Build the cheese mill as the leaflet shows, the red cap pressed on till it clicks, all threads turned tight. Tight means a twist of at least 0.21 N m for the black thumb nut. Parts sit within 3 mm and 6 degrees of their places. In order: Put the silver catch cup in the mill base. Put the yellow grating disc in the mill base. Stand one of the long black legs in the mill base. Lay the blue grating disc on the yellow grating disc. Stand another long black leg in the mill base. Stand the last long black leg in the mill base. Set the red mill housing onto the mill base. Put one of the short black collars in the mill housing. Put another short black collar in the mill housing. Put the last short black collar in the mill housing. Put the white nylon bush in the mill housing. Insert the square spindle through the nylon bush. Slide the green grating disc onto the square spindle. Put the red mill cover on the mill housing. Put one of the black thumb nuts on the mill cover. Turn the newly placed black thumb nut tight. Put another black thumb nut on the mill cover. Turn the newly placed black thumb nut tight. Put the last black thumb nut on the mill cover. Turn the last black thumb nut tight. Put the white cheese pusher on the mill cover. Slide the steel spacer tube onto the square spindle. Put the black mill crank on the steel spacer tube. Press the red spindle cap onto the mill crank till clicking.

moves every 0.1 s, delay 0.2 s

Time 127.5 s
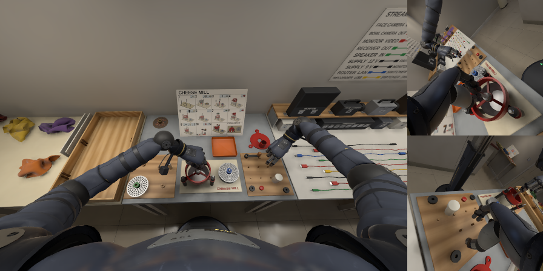C554 R594667334499600500424500435052t515513624i524580625m506581626r490540566l479539559e613591281 L494650316506600505401505511002t515463624i524447625m506444626r490457556l478458551e403608274 E500554

L500500500t498494498m500505497
L500503500t500498500m500502499
L500506500t500501500i500499500m500499500
L500505500t500502500i500498500m500498500
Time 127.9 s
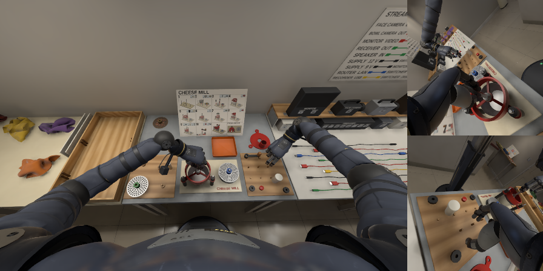C554 R594667334499600501424500435052t515513624i524580625m506581626r490540566l479539559e614591281 L494650317506600505401505511002t515463624i523447625m506444626r490457556l478458551e404608275 E500554

Lt500503500i500496500m500497500
Lt500504500i500495500m500496500
Lt500507500i501492500m500493500r500501504l500502504
Lt500504500i501493500l500501503
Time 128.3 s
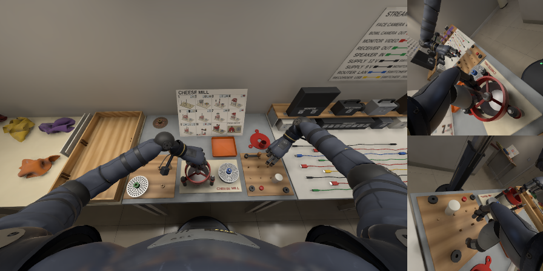C554 R594667334499600501424500435052t515513624i524580625m506581626r490540566l479539559e614591281 L494652317506600505401505511008t515466624i523444625m506442626r490457556l478458551e404609274 E500554

Lr500502507l501502506
L500498500t500501501i500497501r500501503
L500489500499500501500l500500503
L500478500498500502500t500504500i500496500m501496500r500500502l500500502
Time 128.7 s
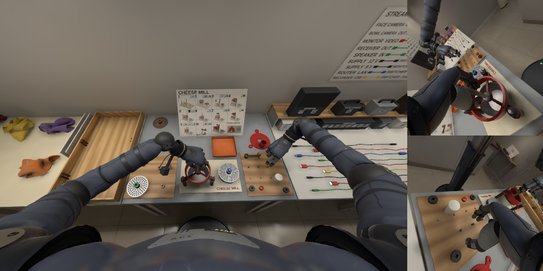C554 R594667334499600501424500435052t515513624i524580625m506581626r490540566l479539559e614591281 L494652317505600505401505511020t515471624i524436625m506435626r490459561l478460555e404608274 E500554

L501465500497500503500t500509500i500491500m501490500
L500456500496500504500l501501502
L491460500496500503500i500494500r500500502
L480471498496499502500r500500502
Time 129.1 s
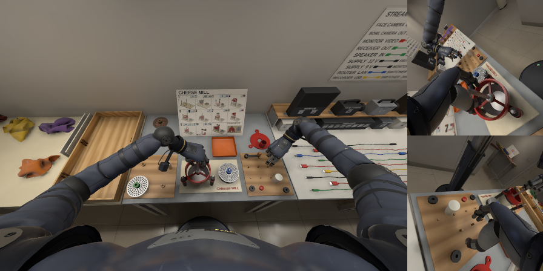C554 R594667334499600501424500435052t515513624i524580625m506581626r490540566l479539559e614591281 L494640316502600502401502511032t515476625i524430626m507429626r490459564l478461558e404604281 E500554

L466490495495497501500
L455507494494496500500
L450516493493497500500
L451518493493497501500
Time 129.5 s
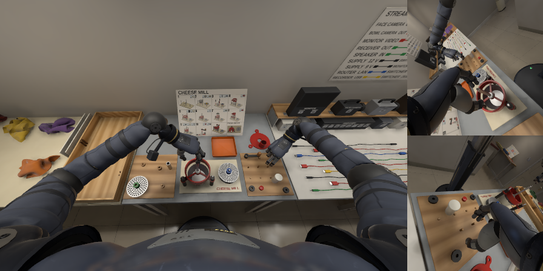C554 R594667334499600500424500435052t515513624i524580625m506581626r490540566l479539559e613591281 L483631315500600495400500508039t515480625i524426625m507425626r490459565l479461559e394599276 E500554

L453519494493496501500
L453520494493496501500
L453521494493497500500
L452521494493497500500
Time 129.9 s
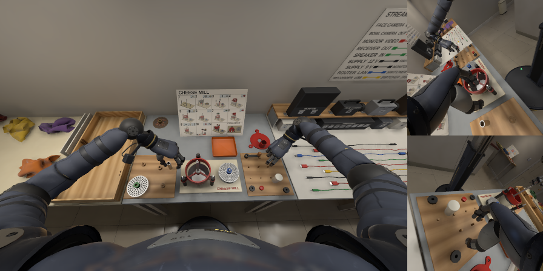C554 R594667334499600501424500435052t515513624i524580625m506581626r490540566l479539559e614591281 L462639312500599485400500502039t515480625i524426625m507425626r490459566l479461559e383593265 E500554

L452521494494497500500
L453522494494497501500
L454523494494496501500
L455524494494496500500
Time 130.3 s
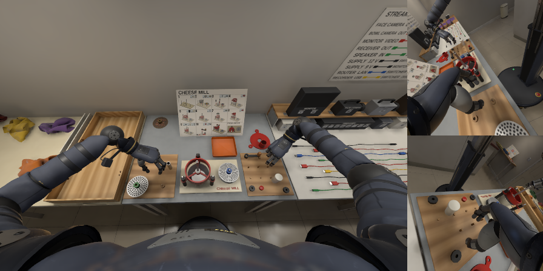C554 R594667334499600501424500435052t515513624i524580625m506581626r490540566l479539559e614591281 L441648308501597475400501498039t515480625i524426625m507425626r490459566l479461559e376588256 E500554

L456526494494497500500
L459528494494497500500
L469531496495498500500
L480532497497499500500
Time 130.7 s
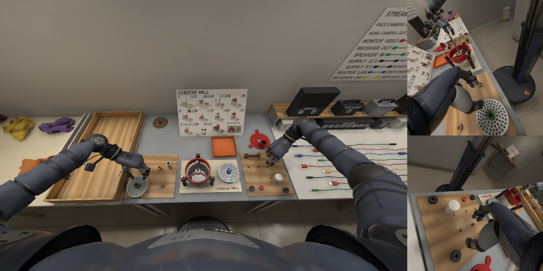C554 R594667334499600501424500435052t515513624i524580625m506581626r490540566l479539559e614591281 L421659305503594467400500492039t515480625i524426625m507425626r490459566l479461559e375588253 E500554

L491527499
L497519499
L500509500
hold
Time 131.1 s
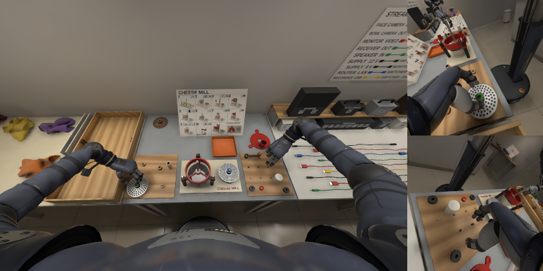C554 R594667334499600501424500435052t515513624i524580625m506581626r490540566l479539559e614591281 L414672304504593463400501490039t515480625i524426625m507425626r490459566l479461559e379593254 E500554

hold
R500500500
L500501500
L502506500
L503512499
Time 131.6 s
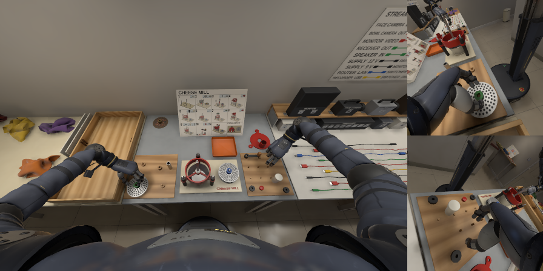C554 R594667334499600501424500435052t515513624i524580625m506581626r490540566l479539559e614591281 L414673304504593463400500490039t515480625i524426625m507425626r490459566l479461559e379593255 E500554

L502515500
L500516500t500494500i500504500m500505500
L500513500t500493500i500505500m500506500
L500509500i500505500m500506500
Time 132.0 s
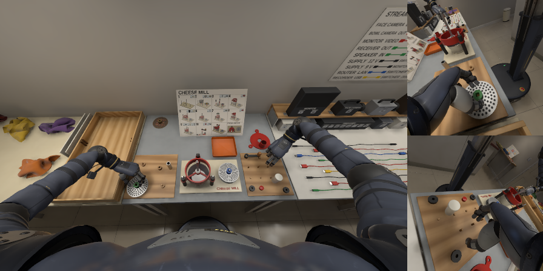C554 R594667334499600501424500435052t515513624i524580625m506581626r490540566l479539559e614591281 L415678304504593463400500490039t515480625i524426625m507425626r490459566l479461559e382597256 E500554

L500504500t500494500i500505500m500506500
Lt500495500i500505500m500506500
Lt500500499i500505500m500506500
Li500505500m499501499
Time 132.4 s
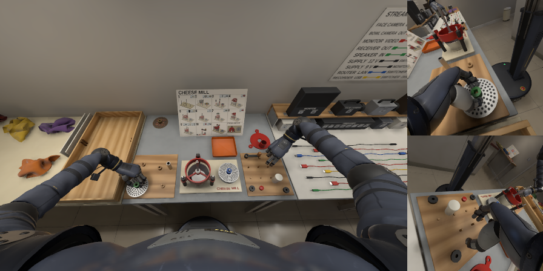C554 R594667334499600501424500435052t515513624i524580625m506581626r490540566l479539559e614591281 L415682304504593463400500490025t515473625i524433625m507433626r490459566l479461559e383598256 E500554

Lt500500499i500506500
Lt500499500i500506500
Lt500497499i499501499m500503499
Lt501491498i499503498m500506499r500500499l500499499
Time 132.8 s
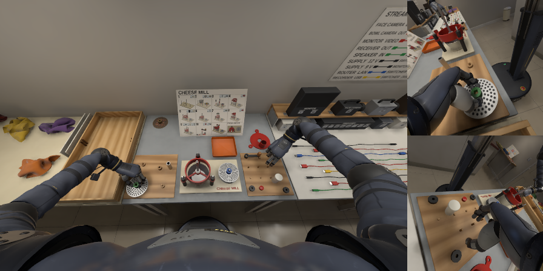C554 R594667334499600501424500435052t515513624i524580625m506581626r490540566l479539559e614591281 L415682304504593463400500490023t515475624i524438626m506434625r490459566l479461559e383598256 E500554

Lt501489497i499503498r500500497l501500497
Lt501490498i499504499
Lm500505498r500500497l501500497
Li499505499r500500497l501500497
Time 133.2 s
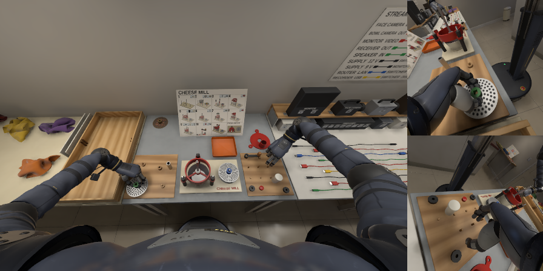C554 R594667334499600501424500435052t515513624i524580625m506581626r490540566l479539559e614591281 L414682304504593463400500490021t515473624i524438625m506435625r490459564l479461558e383598256 E500554

Lm500506498
Lr500500497l500500498
hold
L500498500t500490497r500499497l500499498
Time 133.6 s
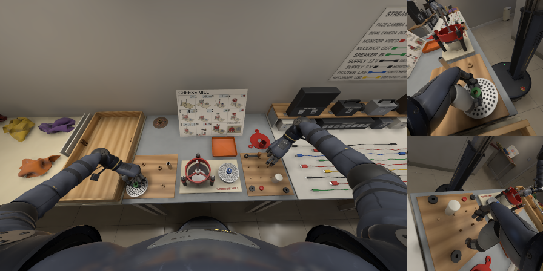C554 R594667334499600501424500435052t515513624i524580625m506581626r490540566l479539559e614591281 L414682304504593463400500490021t515473624i524438625m506436625r490460560l479461554e383598256 E500554

L500490500
L502478500t500489497
L507465501500499500500i499505498r499499498l500499499e484481495
Re502497501 L514457502
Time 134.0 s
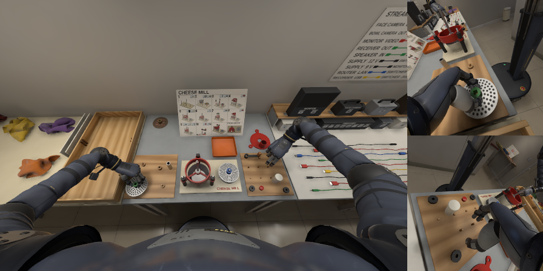C554 R594667334499600500424500435052t515513624i524580625m506581626r490540566l479539559e614591281 L415677304504593463400500490021t515473624i524438625m506436625r490459557l479460552e381596255 E500554

L522455503500498500500t501488497r500499499
L528456504t501487497i499506498m500507497r500498499l500499499
L533460505501498499500
L537464506501498499500
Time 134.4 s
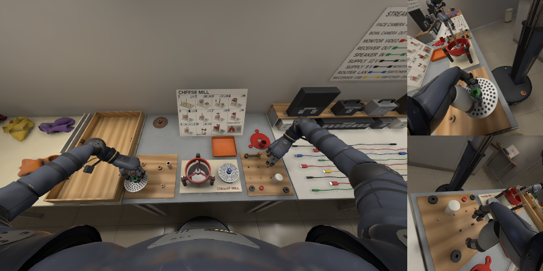C554 R594667334499600500424500435052t515513624i524580625m506581626r490540566l479539559e614590281 L424658306504593464401500488020t515473624i523439625m506436625r490458556l478459551e375587254 E500554

L540468506500497499500
L542470507500497499500
L545473507501497499500
L546476507501497499500
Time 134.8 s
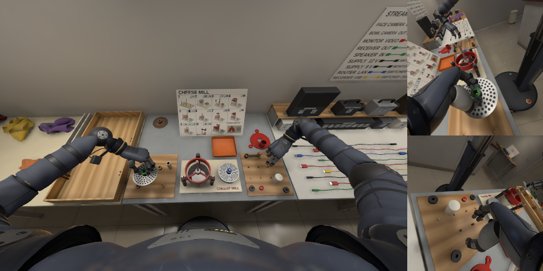C554 R594667334499600501424500435052t515513624i524580625m506581626r490540566l479539559e614590281 L441643308506594465401501485020t515473624i523439625m507436625r490457556l478458551e376587257 E500554

L547478507501497499500
L547480508501497499500
L548482508502497499500
L549484507502497500500
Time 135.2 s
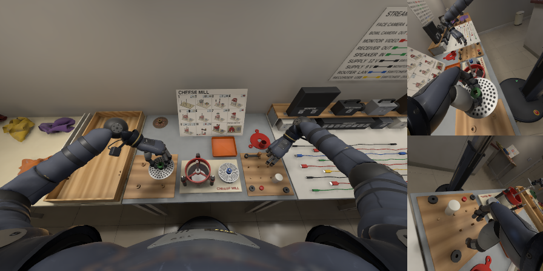C554 R594667334499600501424500435052t515513624i524580625m506581626r490540566l479539559e614590281 L461634312508594467402502480020t515473624i523439625m507436625r490457556l478458551e382593266 E500554

L550487507501497500500
L550490507501497499500
L545495507502497499500
L537501506
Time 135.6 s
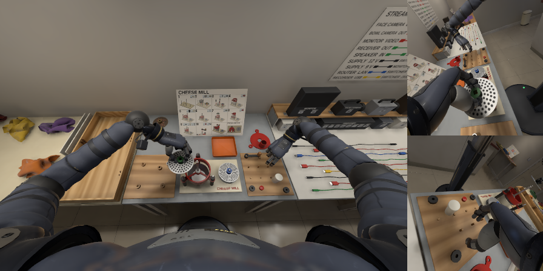C554 R594667334499600501424500435052t515513624i524580625m506581626r490540566l479539559e614590281 L483628315510595469403502476020t515473624i523439625m507436625r490457556l478458551e395599277 E500554

L523507503
L510510502501499500500
L503507500
L500502500500499499500
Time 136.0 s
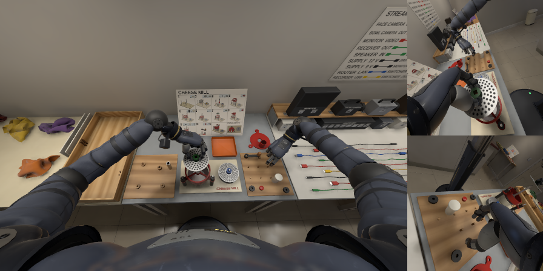C554 R594667334499600500424500435052t515513624i524580625m506581626r490540566l479539559e614590281 L494630317510595470403502474020t515473624i523439625m507436625r490457556l478458551e403602282 E500554

hold
hold
L500500500501502500500
L500500499501503500500
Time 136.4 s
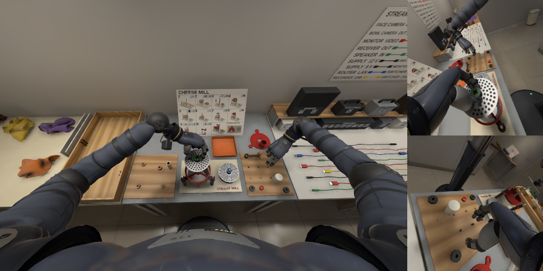C554 R594667334499600501424500435052t515513624i524580625m506581626r490540566l479539559e614590281 L495631317511595470404503474020t515473624i523439625m507436625r490457556l478458551e403603282 E500554

L500500499502504501500
L500500500502504501500
L500500500501504500500
L500501499501504500500
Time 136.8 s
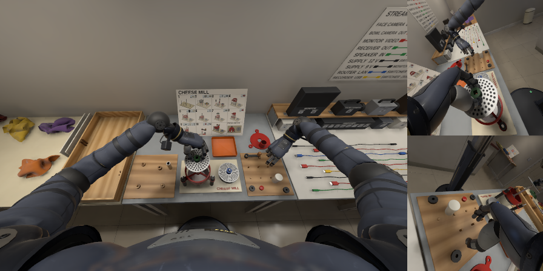C554 R594667334499600501424500435052t515513624i524580625m506581626r490540566l479539559e614590281 L495631317509596472402503479020t515473624i523439625m507436625r490457556l478458551e404602283 E500554

L500503499501503500500
L500504499501503500500
L500506499
L500507500501499500500
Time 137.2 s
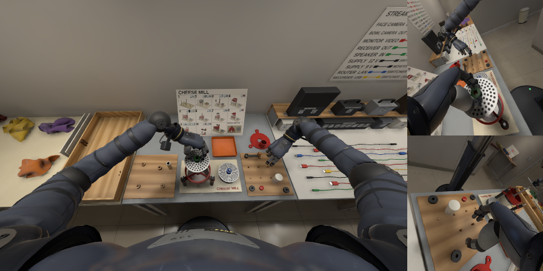C554 R594667334499600501424500435052t515513624i524580625m506581626r490540566l479539559e614590281 L494633317508596473401503484020t515473624i523439625m507436625r490457556l478458551e404602283 E500554

L500505500500492500500
L499502500500485500500
L499501499500482500500e489501487
L499501499500484500500
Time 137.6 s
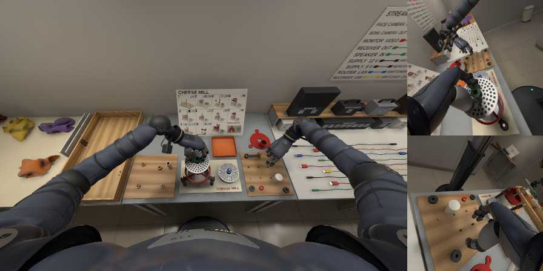C554 R594667334499600500424500435052t515513624i524580625m506581626r490540566l479539559e614590281 L495635317510596474404503473020t515473624i523439625m507436625r490457556l478458551e402604280 E500554

L500502499500497500500
L500503501501510500500
L501503501500510500500
hold
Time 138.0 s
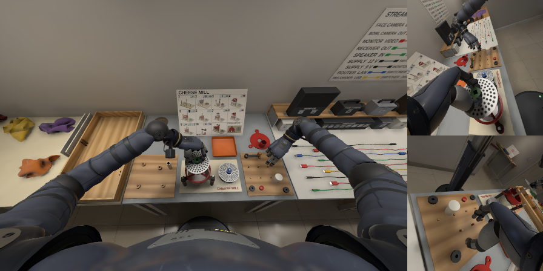C554 R594667334499600501424500435052t515513624i524580625m506581626r490540566l479539559e614590281 L495636317512596475405503468020t515473624i523439625m507436625r490457556l478458551e401604279 E500554

hold
hold
hold
hold
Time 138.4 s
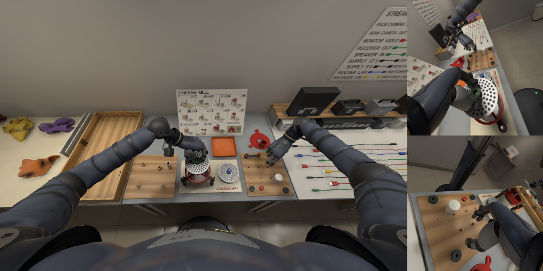C554 R594667334499600501424500435052t515513624i524580625m506581626r490540566l479539559e614590281 L495636317511596475404503471020t515473624i523439625m507436625r490457556l478458551e402604279 E500554

hold
L500509500
L500518500
L500526499
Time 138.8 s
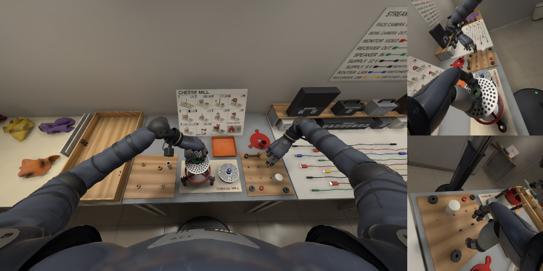C554 R594667334499600500424500435052t515513624i524580625m506581626r490540566l479539559e614590281 L494638317511596475404503471020t515473624i523439625m507436625r490457556l478458551e402604279 E500554

L500529500
L499530500
L499528500
L500525500
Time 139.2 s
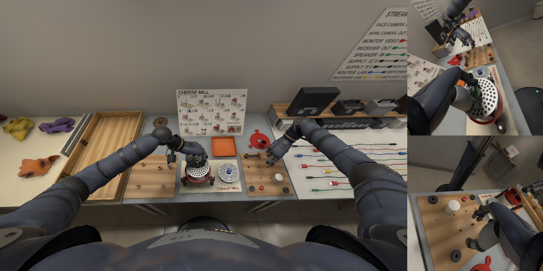C554 R594667334499600501424500435052t515513624i524580625m506581626r490540566l479539559e614590281 L495650317511596474404503471020t515473624i523439625m507436625r490457556l478458551e403607276 E500554

L500520500t501490498i500504499m499505499
L500515499t500497500i500501500m500502500
L500510499t500501500i500499500m500499500
L500505500t500502500i500498500m501498500
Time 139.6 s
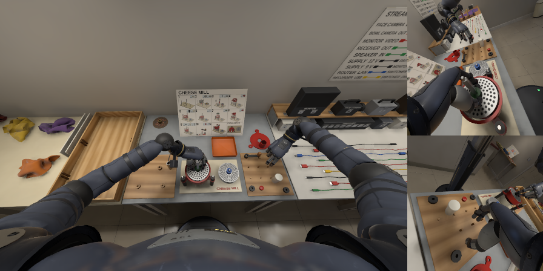C554 R594667334499600501424500435052t515513624i524580625m506581626r490540566l479539559e614590281 L494659317511596474404503471021t515473624i524438625m506435626r490457556l478458551e405610274 E500554

Lt500503500i500497500m500497500
Lt500504500i500496500m500496500
Lt500505500i500493500m500495500r500502504l500502504
Lt500502500i500493500l500501503
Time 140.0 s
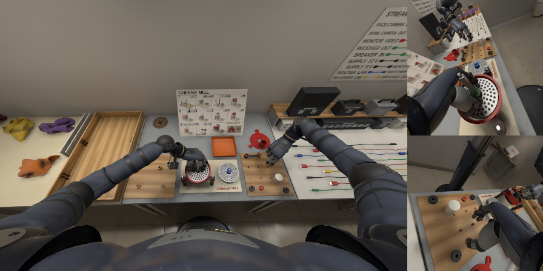C554 R594667334499600501424500435052t515513624i524580625m506581626r490540566l479539559e614590281 L495661317511596475404503471027t515476624i524435625m506432626r490457556l478458551e405610274 E500554

Lr500502507l501502506
L500498500i500497500m500498499r500500504
L500488500r500500504l500500503
L500476500t501499500m500501500r500501504l500500503
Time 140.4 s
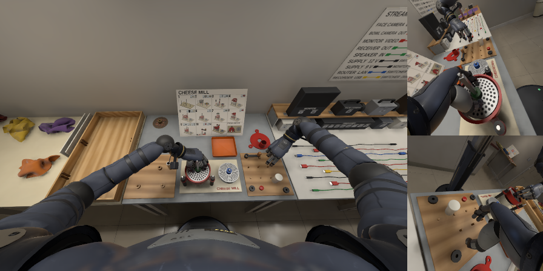C554 R594667334499600501424500435052t515513624i524580625m506581626r490540566l479539559e614590281 L495660317511596475404503471035t515479624i524428625m507428625r490459562l479461556e405610274 E500554

L500462500t501495500i500502500m500504500r500501503
L499452500t500497500i500503500m500502500
L494448502501501500500t500496500i500502500
L487453503502501501500t500491498i499505499m499503499r500500498l501500498
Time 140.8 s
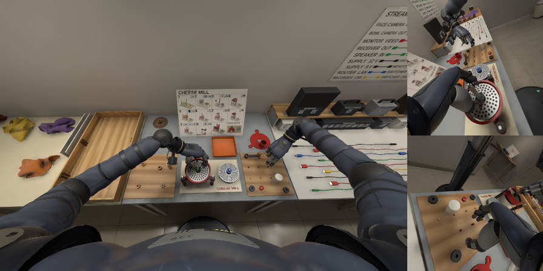C554 R594667334499600500424500435052t515513624i524580625m506581626r490540566l479539559e614590281 L494645317511596475404503471030t515475624i524429625m507430625r490460566l478461559e403606277 E500554

L471469507504502502500t500501500i500501500m500501500r500500501l501500500
L456485512507503503500r500500501
L449500514508504504500r500500501
L449510514508504504500l500500501
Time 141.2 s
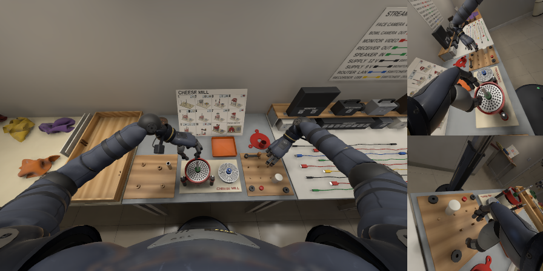C554 R594667334499600500424500435052t515513624i524580625m506581626r490540566l479539559e614590281 L482631321508598482404503473027t515473624i524432625m506431625r490460566l479461559e393598277 E500554

L452520514508503503500
L457528513508503503500
L463537510507503503500
L470542508505502502500
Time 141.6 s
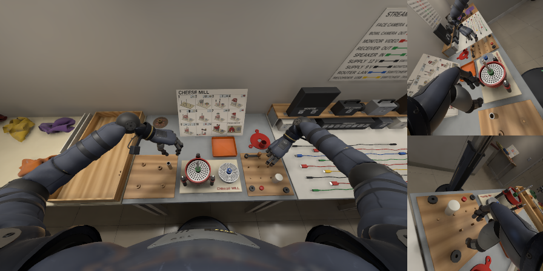C554 R594667334499600501424500435052t515513624i524580625m506581626r490540566l479539559e614590281 L461639327502600494402501479029t515476624i524431625m507431625r490460566l479461560e384593269 E500554

L479544506503501501500
L487542503503501501500
L494533501
L498522500
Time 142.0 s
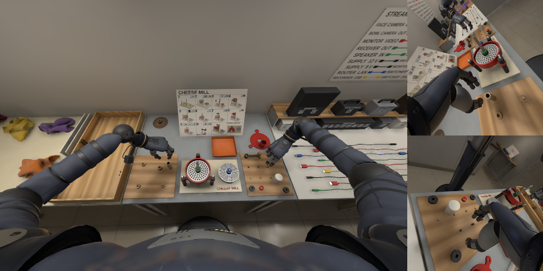C554 R594667334499600501424500435052t515513624i524580625m506581626r490540566l479539559e614590281 L451657330500600499402500481029t515476624i524431625m507431625r490460566l479461560e384596264 E500554

L500510500
L500503500
L500500500
hold
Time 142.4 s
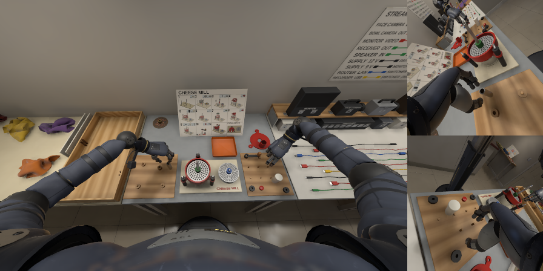C554 R594667334499600501424500435052t515513624i524580625m506581626r490540566l479539559e614590281 L451663330500600500402500481029t515476624i524431625m507431625r490460566l479461560e386598263 E500554

hold
B508500500
B523500500
B538500500
B548500500
B554500500
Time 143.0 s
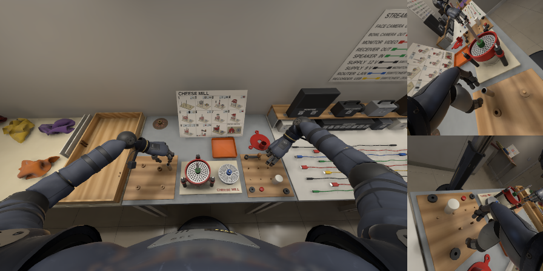C554 R594667335499600501424500435052t515513624i524580625m506581626r490540566l479539559e614590287 L451662331500600501402500481029t515476624i524431625m507431625r490460566l479461560e385598269 E500554

B553500501
B546500501
B534500500
B519500500
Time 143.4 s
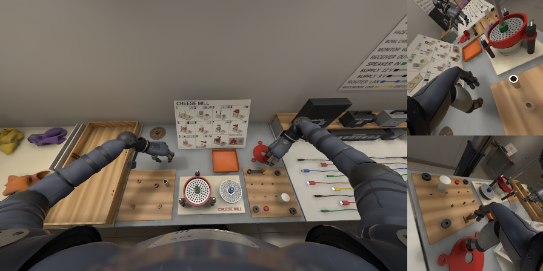C554 R594668333499600500424500435052t515513624i524580625m506581626r490540566l479539559e614590282 L451663329500600500402500481029t515476624i524431625m507431625r490460566l479461560e386598264 E500554

hold
hold
hold
hold
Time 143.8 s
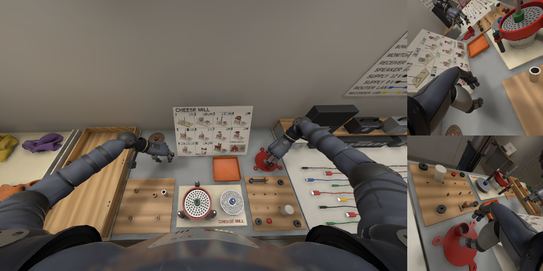C554 R594667334499600500424500435052t515513624i524580625m506581626r490540566l479539559e614590280 L451663330500600500402500481029t515476624i524431625m507431625r490460566l479461560e386598263 E500554

hold
hold
hold
hold
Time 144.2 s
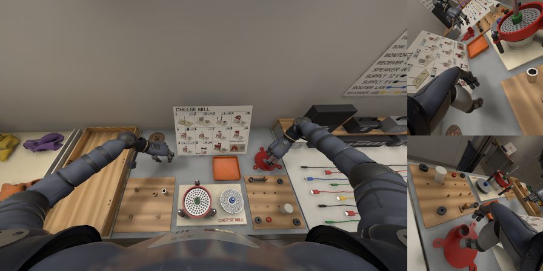C554 R594667334499600500424500435052t515513624i524580625m506581626r490540566l479539559e614590281 L451663330500600500402500481029t515476624i524431625m507431625r490460566l479461560e386598263 E500554

R501508497
R501518498500501500500
R501525499
R500526500t500505501i500496500m500495500
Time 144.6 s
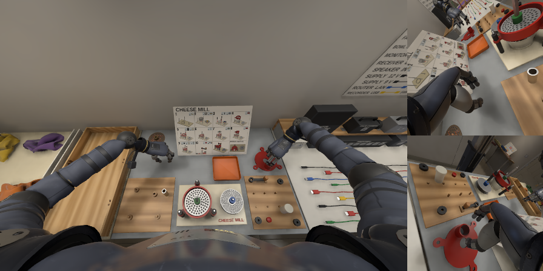C554 R594670334499600501424500436052t515513624i524580625m506581626r490540566l479539559e613592282 L451663330500600500402500481029t515476624i524431625m507431625r490460566l479461560e386598264 E500554

R500521499i500495500
R500513499i500495500m500494500
R500506499t500505500i500495500m500494500
R500502500t500505500i500495500m500494500
